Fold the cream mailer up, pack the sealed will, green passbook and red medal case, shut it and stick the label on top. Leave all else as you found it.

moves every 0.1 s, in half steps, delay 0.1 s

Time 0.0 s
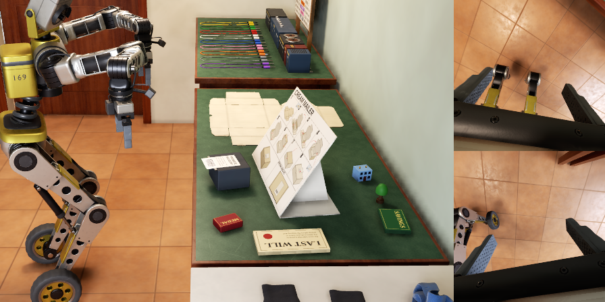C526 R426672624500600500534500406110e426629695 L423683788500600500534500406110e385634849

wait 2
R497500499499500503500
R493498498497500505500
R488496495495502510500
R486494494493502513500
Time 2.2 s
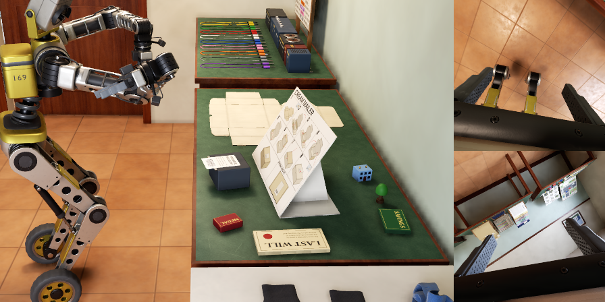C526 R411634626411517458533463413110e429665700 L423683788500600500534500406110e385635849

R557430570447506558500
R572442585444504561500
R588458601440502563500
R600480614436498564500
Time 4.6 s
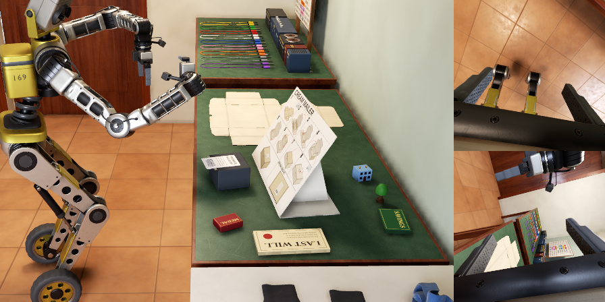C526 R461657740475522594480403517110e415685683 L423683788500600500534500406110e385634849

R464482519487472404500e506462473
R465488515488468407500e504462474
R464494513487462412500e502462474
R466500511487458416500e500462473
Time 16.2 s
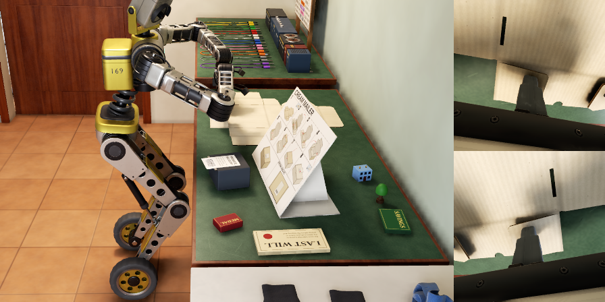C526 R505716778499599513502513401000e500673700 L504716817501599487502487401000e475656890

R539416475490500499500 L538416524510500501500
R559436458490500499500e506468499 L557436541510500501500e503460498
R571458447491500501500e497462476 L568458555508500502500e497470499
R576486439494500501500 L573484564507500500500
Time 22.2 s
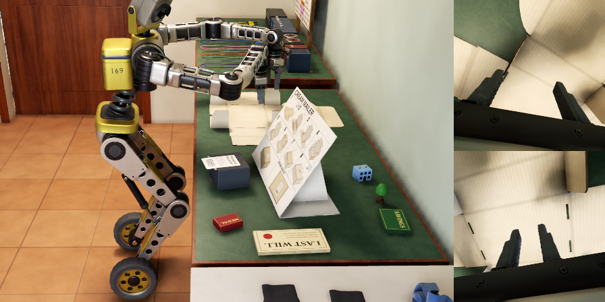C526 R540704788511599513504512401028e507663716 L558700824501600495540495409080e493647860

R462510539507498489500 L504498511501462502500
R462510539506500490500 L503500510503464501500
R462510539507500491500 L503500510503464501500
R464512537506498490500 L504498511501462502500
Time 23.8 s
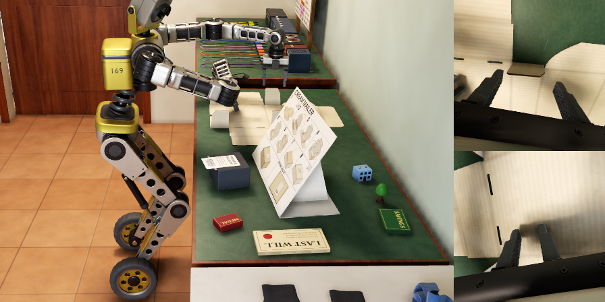C526 R519723814534592522509520402028e505675731 L561705832500600500600500494080e494649858

R500526500 L498566497500484500500
R500528500 L489546497500492500500
L479516501
L473494502
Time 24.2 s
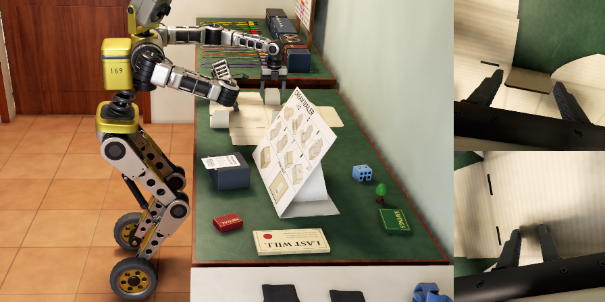C526 R519723814534591521509519402028e505675731 L558714831501600500600499502080e493654861

L472484500
L468480498e489480532
R500528500 L462480499
L456482500
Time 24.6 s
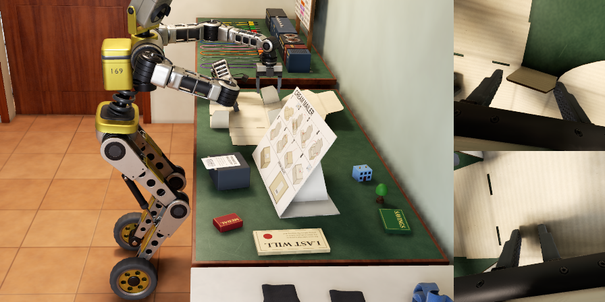C526 R519723814534592521509519402028e505675731 L553709831503600500600497502081e490650869

L453484500
L451490499500500507500
L449496500499502510500
L446500504499514514500
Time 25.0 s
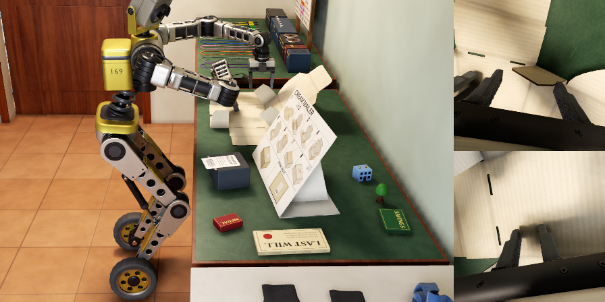C526 R519723814534591521509519402028e505675731 L544704830502600500600498502080e487648876

L447502508500526516500
L445510509499532517500
R500524500 L448516510499532517500
R500508500 L452522510497532515500
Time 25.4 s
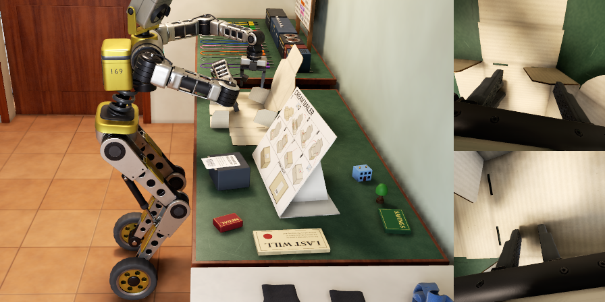C526 R519723814534591521509519402028e505675731 L533704832494600500598506482080e483649881

R494486501 L461528509497528515500
R463468508500500504500 L475528505498518513500
R430456516501500506500e499494522 L488526500499510510500
R410458516e496500533 L493524500
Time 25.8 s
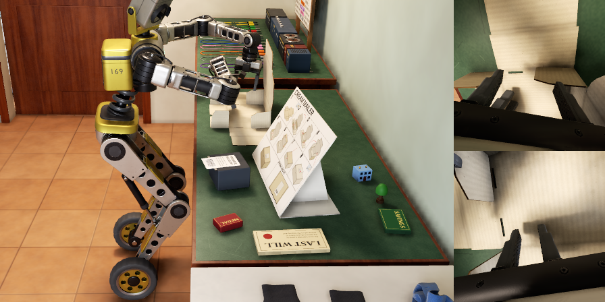C526 R512717816532592521509519402028e505673733 L529706834490600499595509469079e482650883

R401464517500500504500 L492524498
R399470525500500504500
R404476538499500505500
R432488554490506506500e482474592
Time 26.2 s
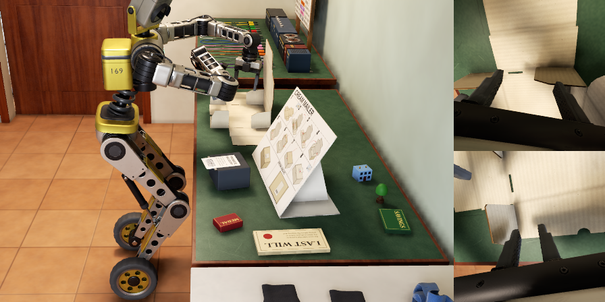C526 R490710821529593521508520402028e503673745 L529706834491600499595509469080e482650883

R469502562484512505500e482450595
R522522538488508503500e497454541
R559536505
R552526490
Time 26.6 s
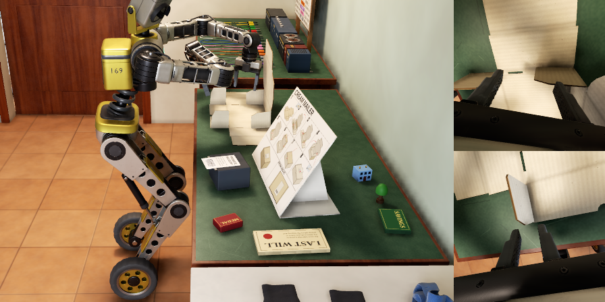C526 R492714829528595512502512401028e502665755 L529706834491600499595509469079e482650883

R520510495501500502500
hold
hold
hold
R502502499500500500472
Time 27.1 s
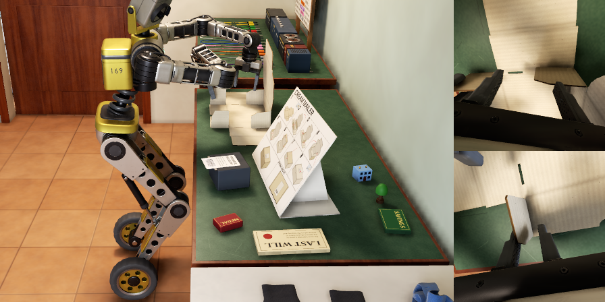C526 R494715828528595512502512401028e503666754 L529706833491600499595509469080e482650883

hold
hold
hold
R503500501
R515492498501504497500
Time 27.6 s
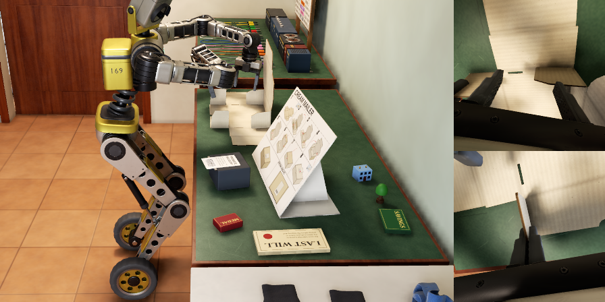C526 R494715828528595512502512401002e503666753 L529706833491600499595509469080e482650883

R527482495500508493500
R544472495499510487500
R555468498498512480500
R560470499495514480500
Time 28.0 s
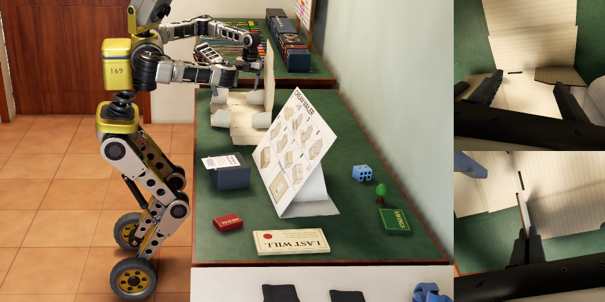C526 R499712828530595510499511401002e503663753 L530706833492600499595507469081e482650883

R564476499494514478500
R566482498494512478500
R562488496494512478500
R548490495
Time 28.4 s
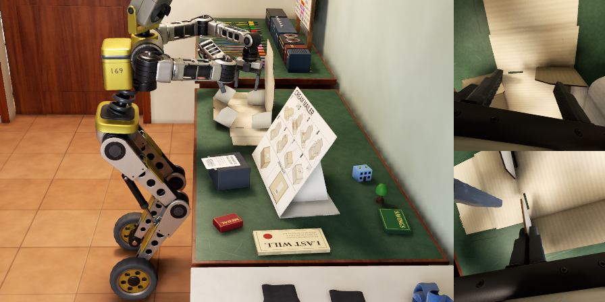C526 R508709828537593505494508400002e503660755 L530707833492600499595507469081e482650883

hold
R521494497
hold
R520494498498504489520
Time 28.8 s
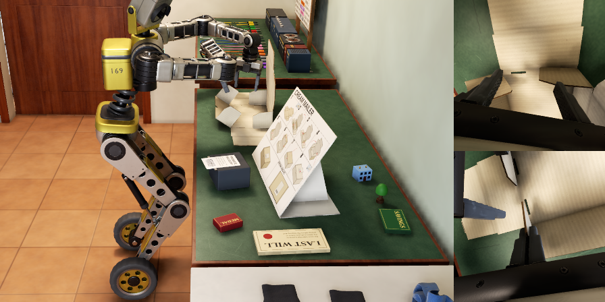C526 R509708828539592505493508401002e503659755 L530707833492600499595507469081e482650883

hold
R506500499
hold
R497502502
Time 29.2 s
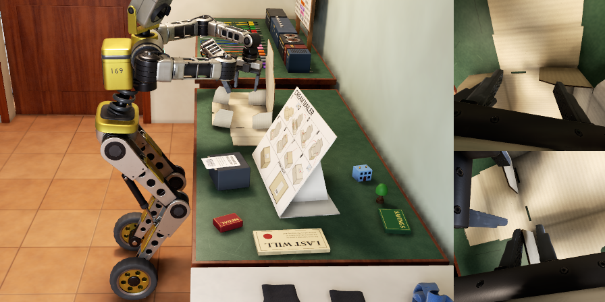C526 R512708828542590503492507401022e503658755 L529707833491600499595508468080e482650883

R481502504505492501500
R462502506514482504500
R454502504516478504500
R450504506516478504500e505522476
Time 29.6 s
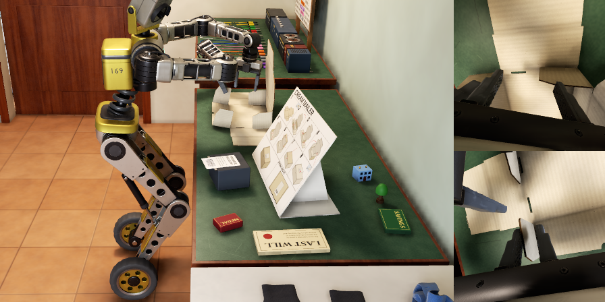C526 R505708828540590515502515401022e504660752 L529707833491600499595508468080e482650883

R448512503509486504500
R446518499503496505500
R442522497
R448526494499500505500
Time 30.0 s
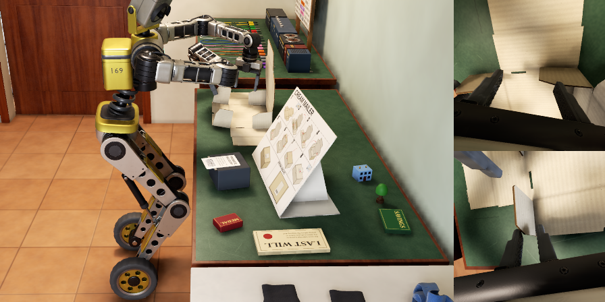C526 R493711828537591521507520402022e504664752 L529707833491600499595508468080e482650883

R468550482499500505500
R491570473500500504500
R515552482500500504500
R530516496
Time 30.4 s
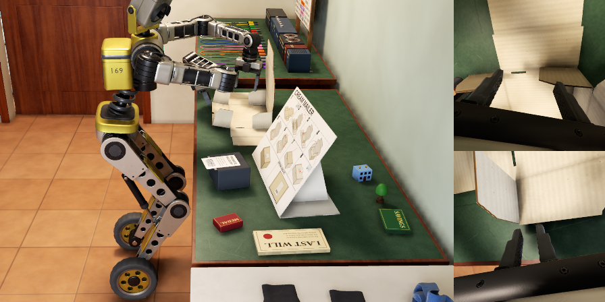C526 R490722824533592521507520402022e504669748 L529707833491600499595508468080e482650883

R541480503500500496500
R554460501500502488500
R563454500499502487500
R567460500499502487500e509476488
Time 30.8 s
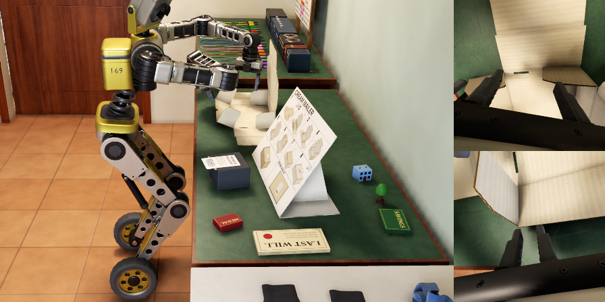C526 R495715825535591521508519402022e505665747 L530707833492600499595507469081e482650883

R566470498501502486500
R558480496500500488500
R543482498500498488500
R537492499500500488500
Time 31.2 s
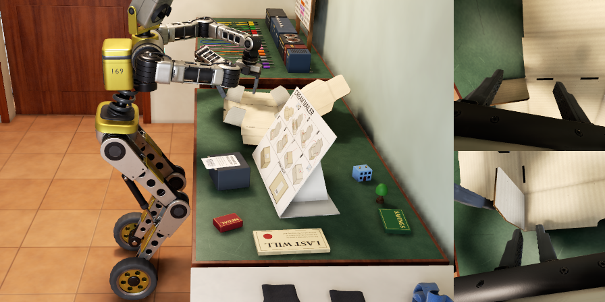C526 R507710824543588521509519402022e506661744 L528709833487599500594512468080e482651882

R523500500 L500500496501488502500
L498498492505476501500
L497498488505468501500
L498500489504466500500e505494497
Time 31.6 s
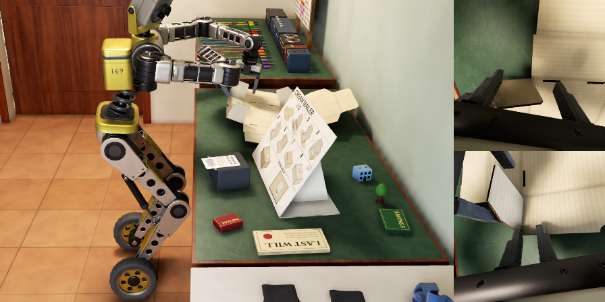C526 R510710824546586520509518402022e507660744 L527709832486599500597514483080e483651881

L499502491502472496500e500492500
L499502494501482490500
L500504496501488483500
L498504497501492478500
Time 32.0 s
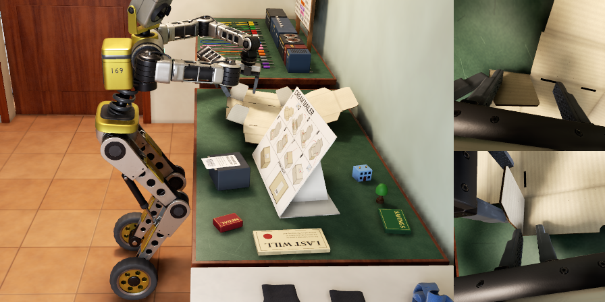C526 R510710824546586520509518402022e507660744 L527709830493600500600507498080e482650883

R500500500 L500506496500496484500
R498494497501500502500 L501508497500496493500
R485462486500500512500 L501508497
R474432471499500522500
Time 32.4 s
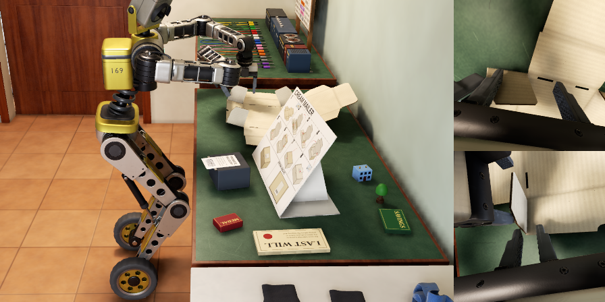C526 R509707823543588521509519402022e507659743 L527711830500600500600500501080e481650884

R483446440496500521500
R505478411491502517500e510496422
R517496395490502515500e504506409
R518498392490502515500e499502403
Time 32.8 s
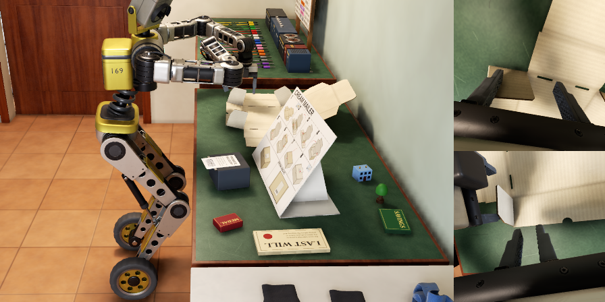C526 R509700806531594516505516401022e509657728 L527711829500600500600500501080e481651884

R518496392489502516500e492502405
R519496394489502516500e487498410
R517498395490504515500
R519496394489504513500
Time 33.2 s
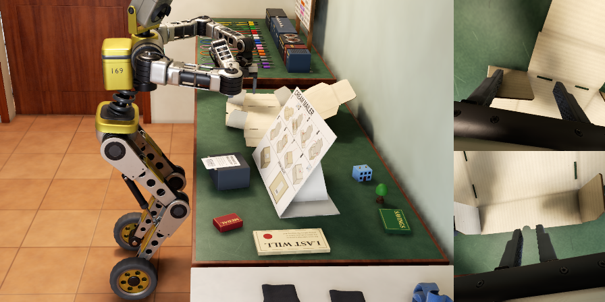C526 R512699784521597509502509400022e506656708 L527711830500600500600500501080e481651884

R519496394488502514500
R519498394489502513500
R520500396491502512500
R520504396493502511500
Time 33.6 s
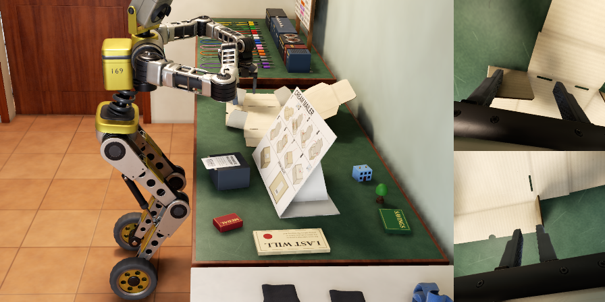C526 R516698761511599502500502400022e499655690 L527711829500600500600500501080e481650884

R521508397494502510500
R522510399495500508500
R523512398495500508500
R523514398497500506500
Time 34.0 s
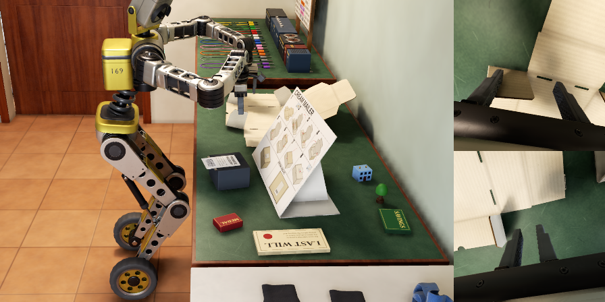C526 R521700739505600499500499400022e487656676 L527711829500600500600500501080e481650884

R524516400497500506500
R524520402496502505500
R519540414496502505500
R515562431498500504500
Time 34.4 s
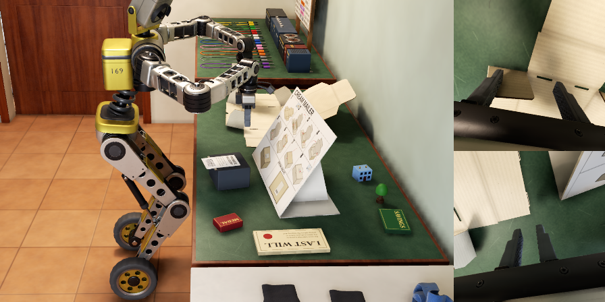C526 R525705719501600497499497400022e477656667 L527711829500600500600500501080e481650884

R509584460
R503590485
R501560497
R501522502
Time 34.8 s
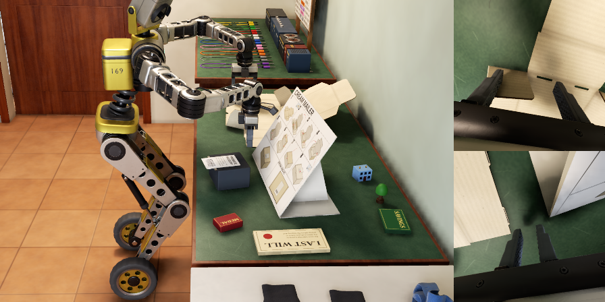C526 R527721714500600497500497400022e475661666 L527711829500600500600500501080e481651884

hold
hold
R490460522500500500506e509482504 L502482503
R480420544 L505462509
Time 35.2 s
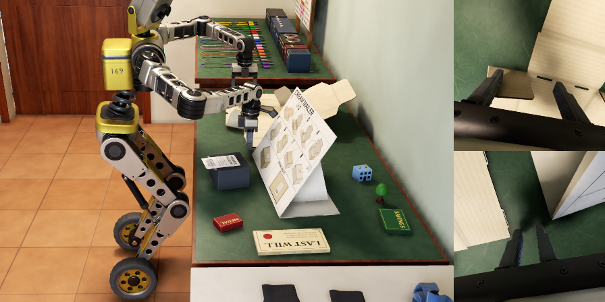C526 R526719715500600497500497400027e476659666 L527710830500600500600500501080e481650884

R476406561501500497500 L510454513
R476420570 L515458510
R480440584503502494500 L525464504500504500500
R482460599506502490500 L533472501500506500500
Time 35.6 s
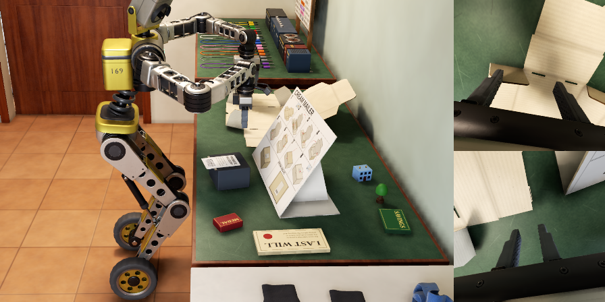C526 R521702730503600498499498400028e482655671 L531701832500600500600500500080e481646884

R482478608506502487500 L540482497500506500500
R485488611505504485500 L544488492500506500500
R485496609505504485500 L545490490500508500500
R486506599506502487500 L545490490500508500500e521490464
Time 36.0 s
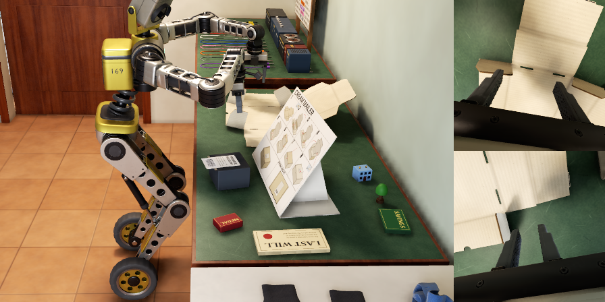C526 R518698753513599501497501400028e494656684 L540697830500600500600500495080e485645878

R490528566507502491500 L544492492500508500500e522488462
R495552531 L546492491500506500500
R498562508502500499500 L546492491502506499500
R499556503 L542490492501508497500
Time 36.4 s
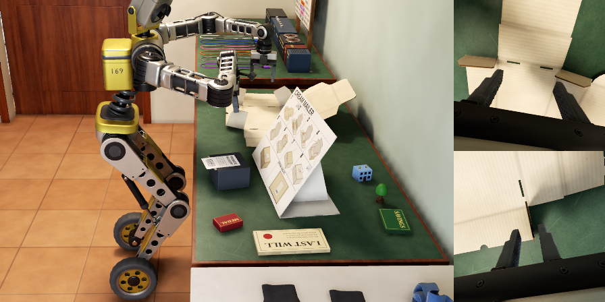C526 R516707763517598503496504400028e498661690 L549695828499600500600501490080e490644869

R500536500 L525494495
hold
hold
L501502502
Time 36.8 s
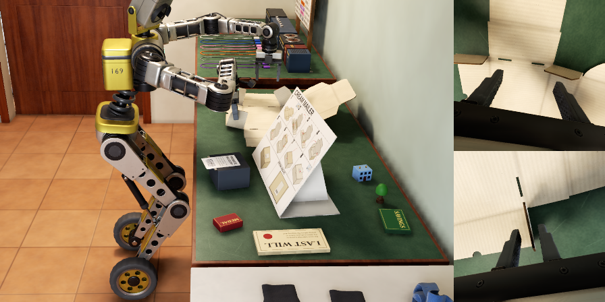C526 R516712763518598503496504400028e497663690 L553695828500600500599500488080e491644866

hold
hold
R500500500500500500472
hold
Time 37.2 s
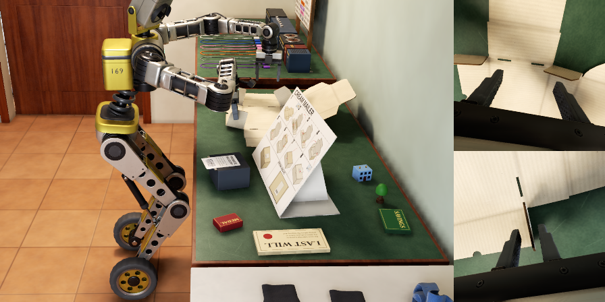C526 R516712763518598503496504400026e497663689 L553695828500600500599500488080e491644866

hold
hold
R495500499
R472500500
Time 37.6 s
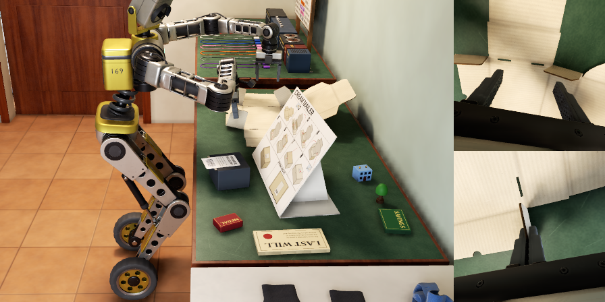C526 R516712763518598504496504400002e497663689 L553695828500600500599500488080e491644866

R447500501500498500500
R436500501
R436498501
R444500500
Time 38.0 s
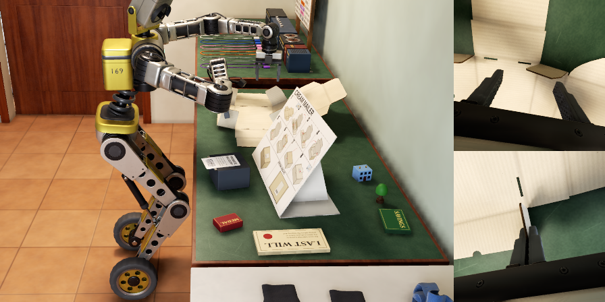C526 R504712763518598504496504400002e497664689 L553695828500600500599500488080e491644866

R457500502
R477500500
hold
hold
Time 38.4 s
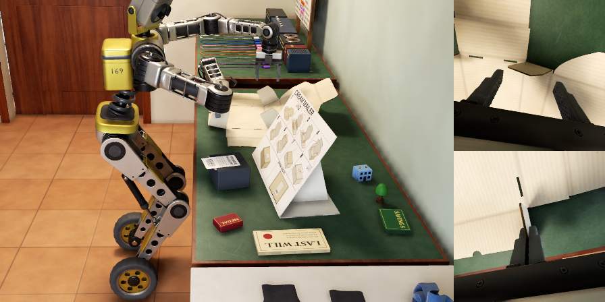C526 R498712763518598504497504400002e497664690 L553695828500600500599500488080e491644866

R500500500500498500500
hold
hold
R501500502500500500526
hold
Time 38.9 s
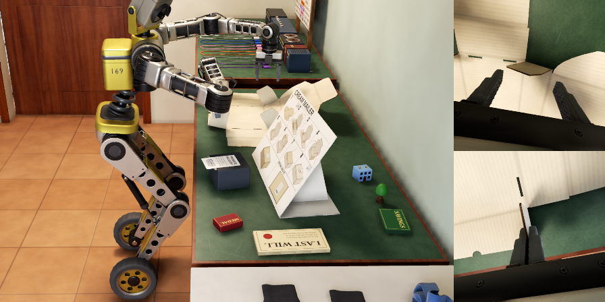C526 R498712763518598504497504400002e497664690 L553695828500600500599500488080e491644866

R500500500
hold
R507500500
R547502498498500497500
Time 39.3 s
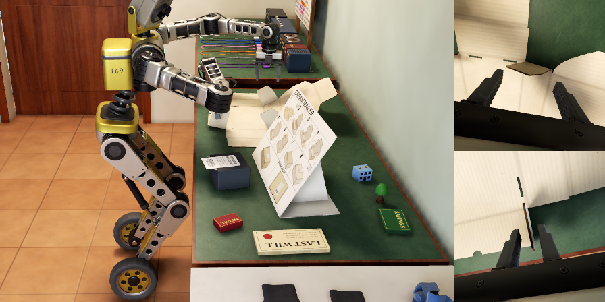C526 R498712763518598504497504400028e497664690 L553695828500600500599500488080e491644866

R590502498496500493500
R606502510497498490500e511484514 L500500500
R596502529500498488500
R559504565507496489500
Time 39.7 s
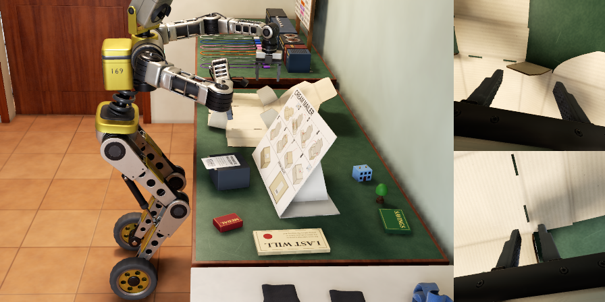C526 R516712764523597502498502400028e499662692 L553695828500600500599500488080e491643866

R524506600514494489500 L500502500
R502506617517494490500 L501512497498496501500
R496506619518496492500 L501524495498492501500
R494514615517496493500 L500530493500490500500
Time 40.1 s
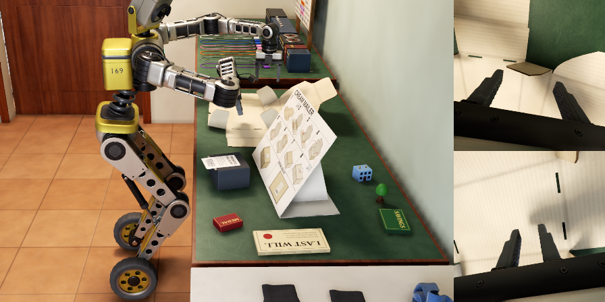C526 R521713785529595512502512401028e505666708 L553697827500600500599500490080e491645865

R492524612514496492500 L499528494502492499500
R486536601 L500526496500494500500
R483546585504498495500 L501522497500494500500
R487548549 L499522498
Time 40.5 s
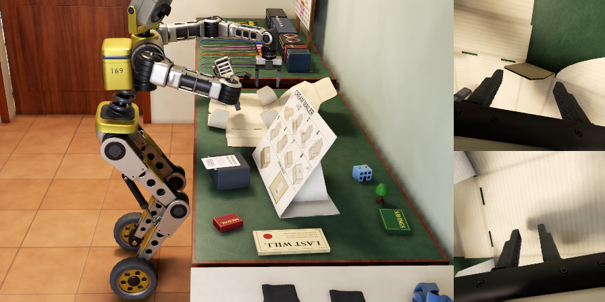C526 R519719807533593519504519402028e506671726 L553702826500600500600500495080e492648865

R492542518 L496522498500496500500
R498528504 L490518499
L482514501
L475506501
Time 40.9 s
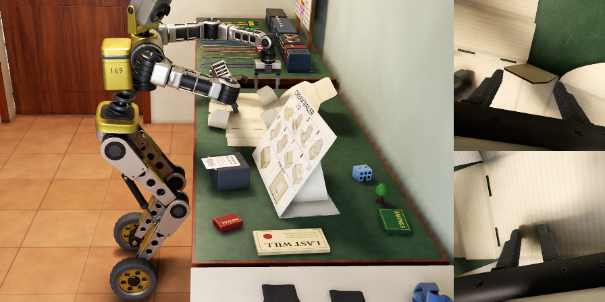C526 R519723811535591520505519402028e506672728 L551706826500600500600500498080e491650867

L469498499
L464494503499502503500
L460494503500504504500
Re496512498 L456496505500514507500e486490524
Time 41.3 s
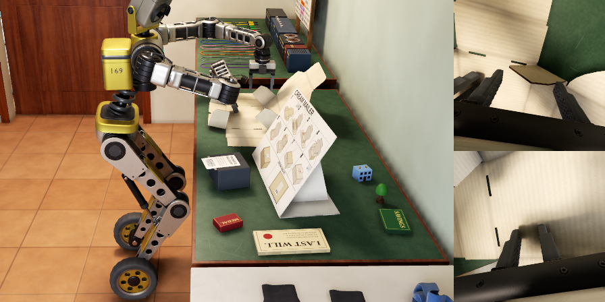C526 R519723811535592519505519402028e506672728 L544705826500600500600500497080e488649873

L455498510500524512500
L453502514499530514500
R496524500 L453508511496530514500
R496508500 L457518509496530514500
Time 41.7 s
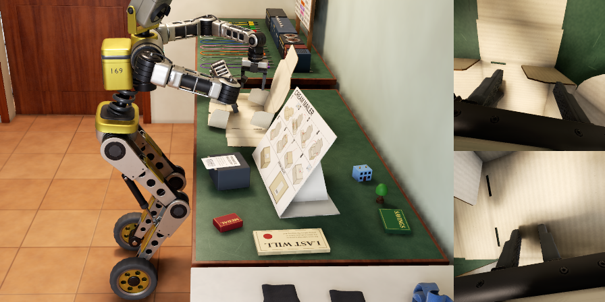C526 R519723811535592519505519402028e506672728 L534705828494600500598506480080e485648878

R490486503 L464524510498526513500
R461464509503500505500 L475524505499518510500
R429448517503500505500e501492525 L487524501
R408450522500500504500 L491526501501504509500
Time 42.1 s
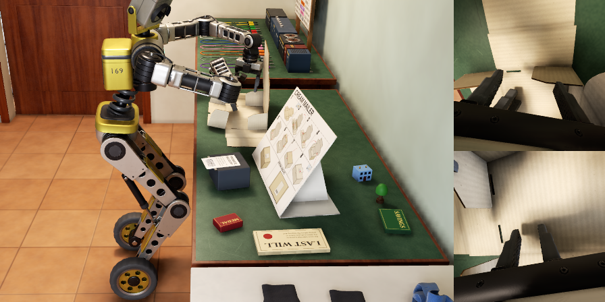C526 R513718812533592520505520402028e506670731 L529706829490600500593509465080e484650881

R400458524500500504500
R400466531500500504500
R406476542499502505500 L490524499
R434488558491510508500e481476597
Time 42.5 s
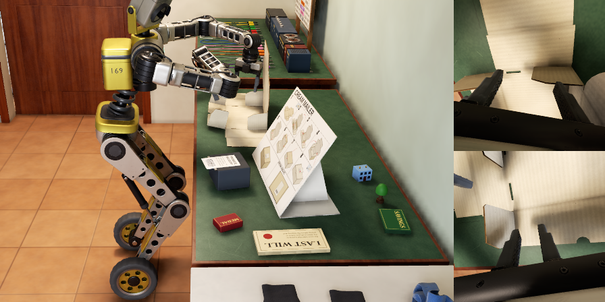C526 R492709818530593520504520402028e505669744 L529706829491600500593509464080e483650881

R474502562483516507500e480450596
R532516535486512504500e496454537
R575524502e510480482
R566520489
